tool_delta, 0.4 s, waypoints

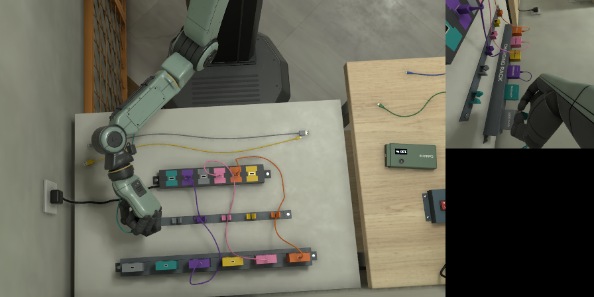R -221 1309 39, -26 61 -75, 86 -21 -46, 1, tips 22 40 130, 25 67 131, 8 54 77, -13 51 68. Base. Camera 2269, 0 98 20, 100 0 0

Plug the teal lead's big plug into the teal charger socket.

R498489508517512529499t500506497i501494497m500500499r500500500 B500500500
